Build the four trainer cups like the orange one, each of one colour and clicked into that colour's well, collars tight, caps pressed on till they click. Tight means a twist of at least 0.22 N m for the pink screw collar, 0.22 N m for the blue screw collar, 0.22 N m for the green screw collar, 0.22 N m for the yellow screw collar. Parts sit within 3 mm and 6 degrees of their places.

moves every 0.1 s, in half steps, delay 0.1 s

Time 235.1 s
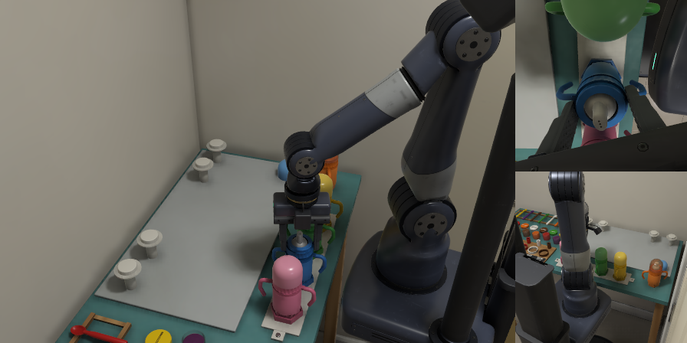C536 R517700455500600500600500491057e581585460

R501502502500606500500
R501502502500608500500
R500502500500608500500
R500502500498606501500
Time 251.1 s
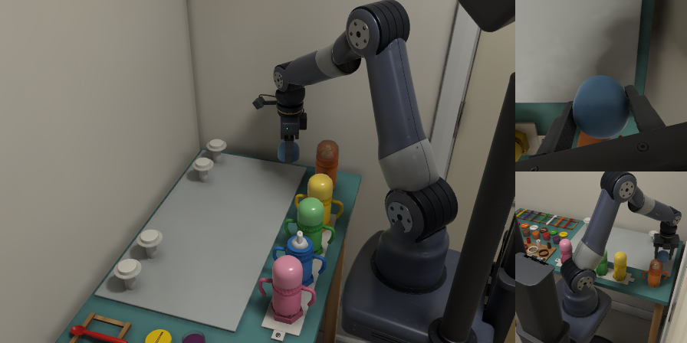C536 R516703553500600500501500600057e555596496

R501402465500490500500
R502410446500490500500
R503428426500490500500
R503442409500490500500
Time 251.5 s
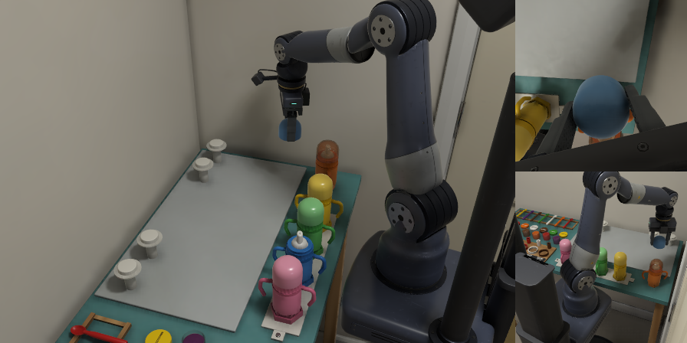C536 R516682544500600500494500600057e562590483

R503462402500490500500
R503480398497490499500
R503492393497490499500
R502500392498488501500
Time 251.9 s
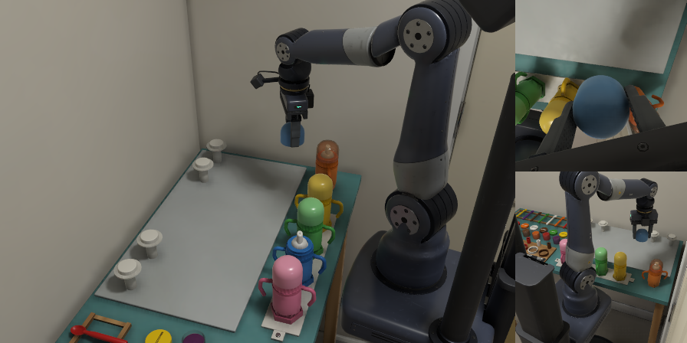C536 R516675522500600500486500599057e572586468

R503508393498488501500
R503514393498490501500
R503518393500490500500
R503518393499490498500
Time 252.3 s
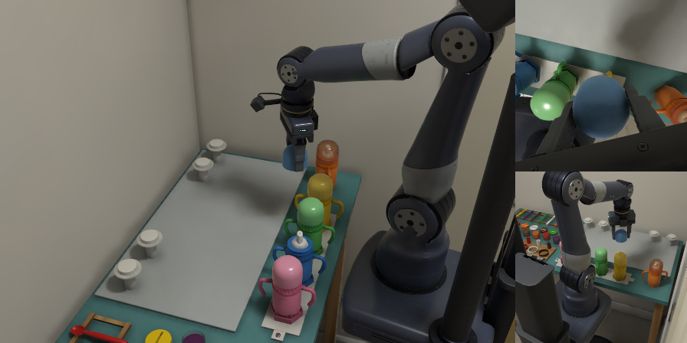C536 R517676499500600501478499598057e583585458

R503518393497490499500
R503518393498490501500
R501518394498490501500
R501516397498490501500
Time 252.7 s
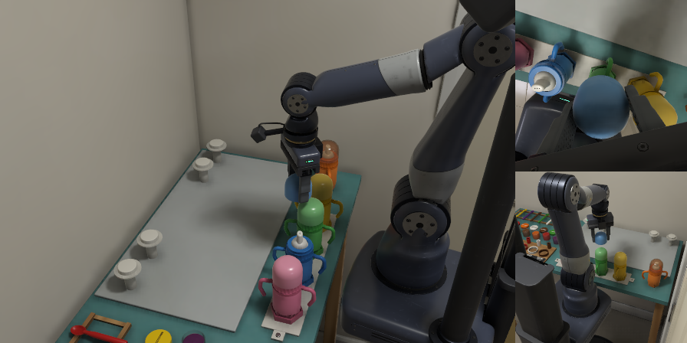C536 R517680475500600501470499595057e592586457

R501518410497490499500
R501520427497492499500
R500520454
R501520477498498501500
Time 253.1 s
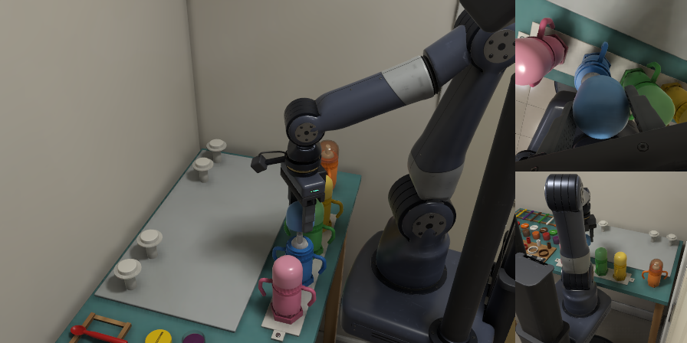C536 R517684457501600501464499593057e593586461

R499512494498498501500
R499504498
hold
hold
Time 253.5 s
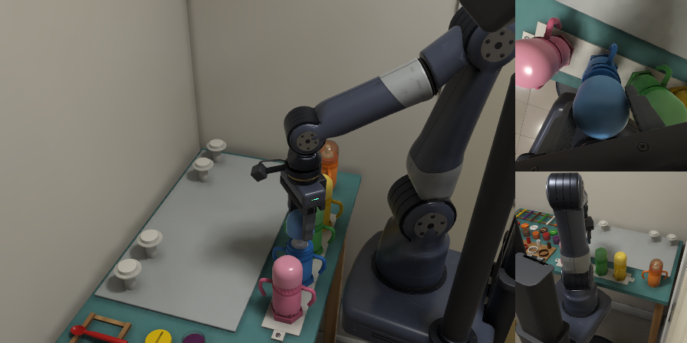C536 R517686455500600500463500593057e591586461

hold
R501500502
hold
R500500504
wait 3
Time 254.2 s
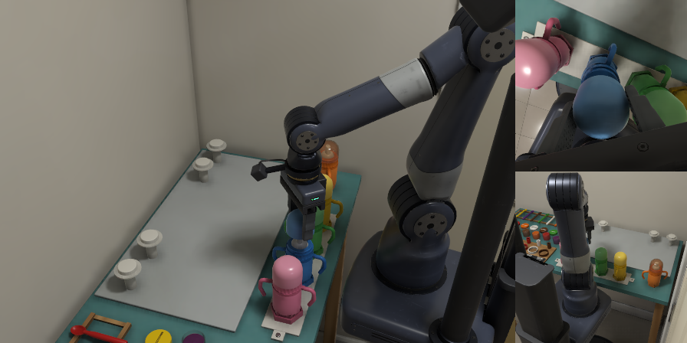C536 R517686456500600500463500593057e591586461

R501520502
R501540502
R500544500
R500536500
R501526502
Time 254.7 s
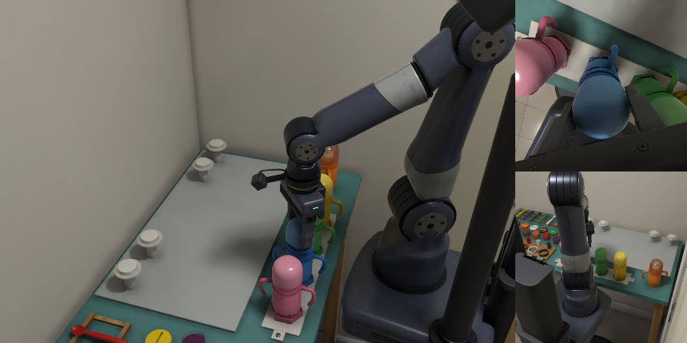C536 R517693456500600500463500593057e587586461

R503516501
R501508502
hold
hold
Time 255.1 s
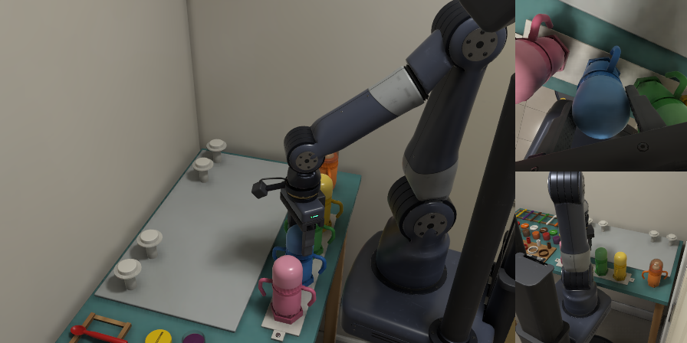C536 R517697455500600500463500593058e584585461

R501500502
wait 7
R501500502500500500510
R501500502500500500508
hold
hold
R500494500
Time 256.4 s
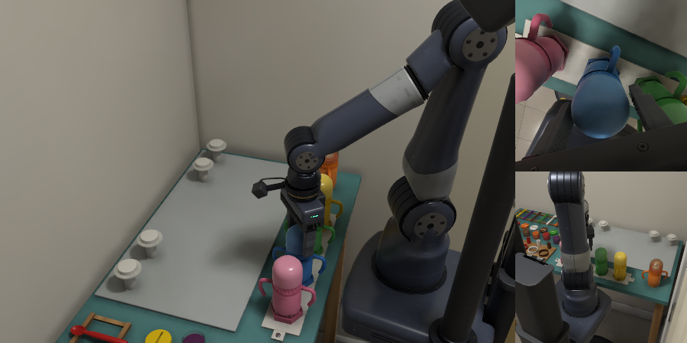C536 R517697456500600500463500593066e584585461

R500472500
R498452501
R501450502
R501460502
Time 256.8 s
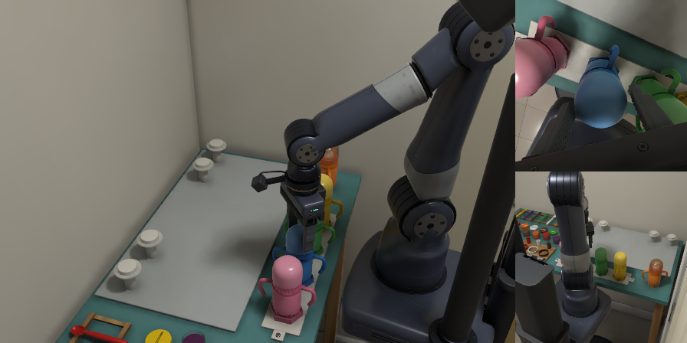C536 R517690456500600500463500593066e590586461

R501478502
hold
hold
R500500500500500500460
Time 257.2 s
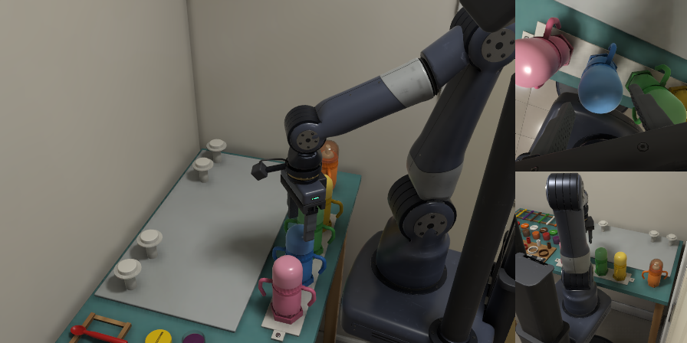C536 R517686456500600500463500593066e592586461

R500500500500500500460
R501500502500500500460
R501500502500500500465
hold
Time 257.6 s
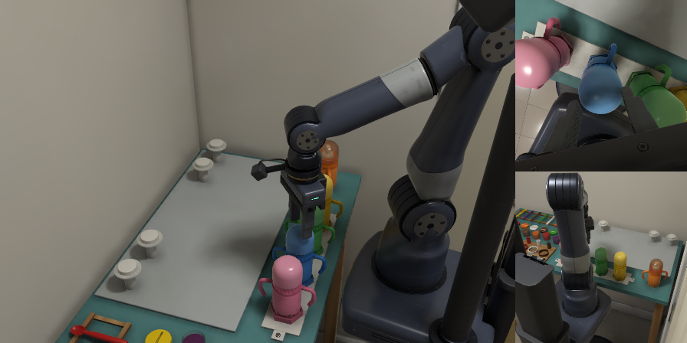C536 R517686456500600500463500593044e592586461

hold
hold
hold
R500502500
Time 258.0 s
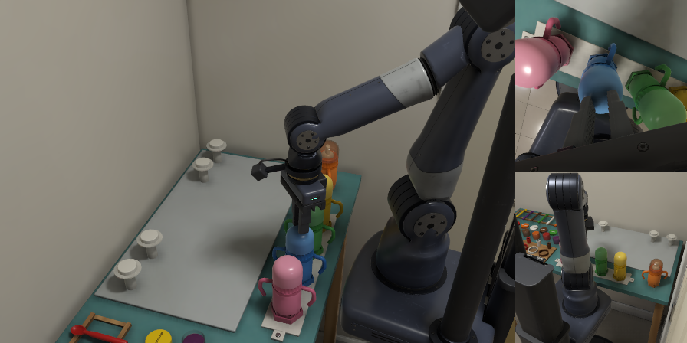C536 R517686456500600500463500593018e592586461

R500508500
R501516502
R501520502
R501524502
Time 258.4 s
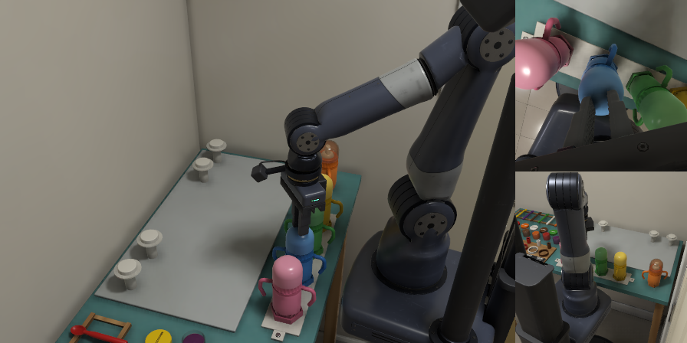C536 R517687455500600500463500593018e591586461

R502524504
hold
hold
R501498502
R499474503
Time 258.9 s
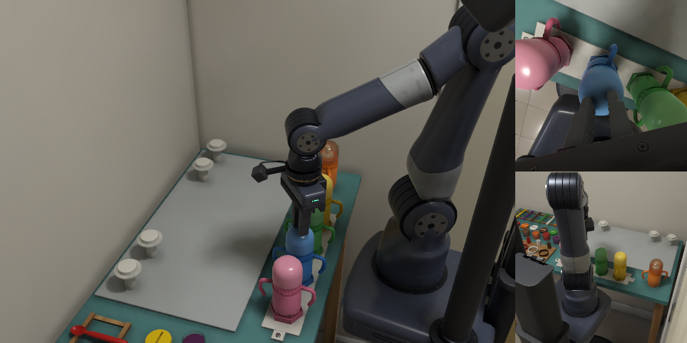C536 R517687455500600500463500593018e591586461

R499452503
R501442502500500500540
R500436500500500500540
R500430500500500500540
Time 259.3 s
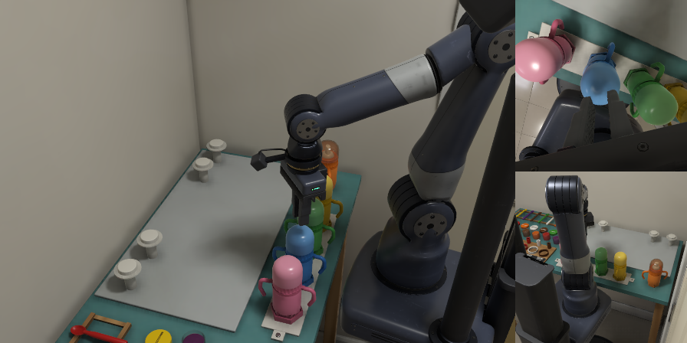C536 R517679456500600500463500593018e595587461

R501436502500500500540
R501448502500500500533
R500464500
R498478501
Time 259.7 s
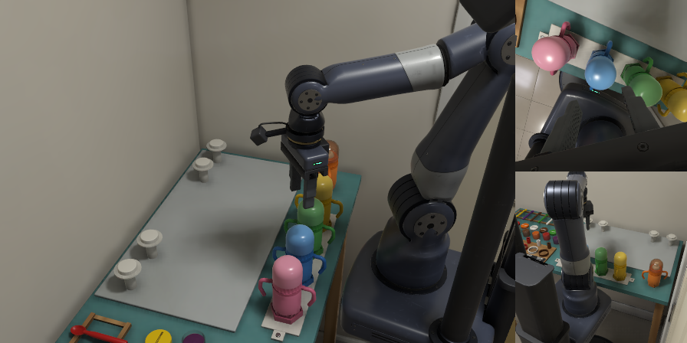C536 R517665456500600500463500593054e600588462

R499488503
R501496502
hold
hold
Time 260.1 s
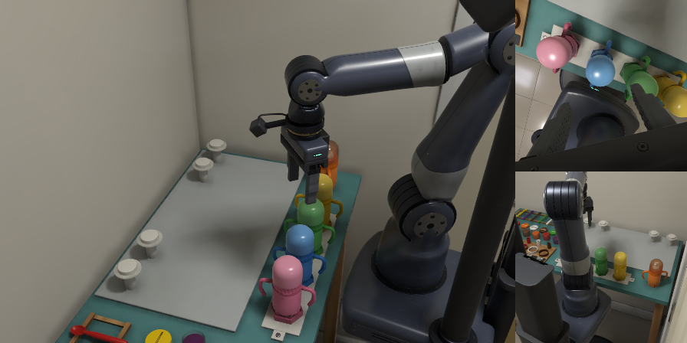C536 R517662456500600500463500593069e601588462

hold
hold
hold
hold
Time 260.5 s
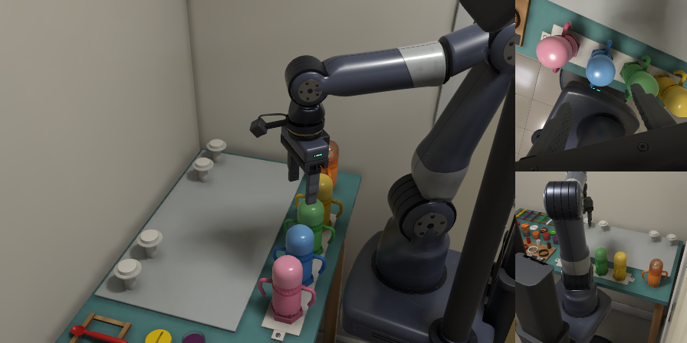C536 R517662456500600500463500593069e601588462

hold
hold
hold
hold
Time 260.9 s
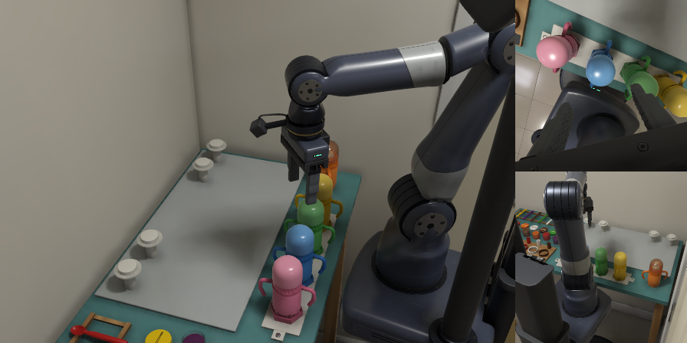C536 R517662456500600500463500593069e601588462

done
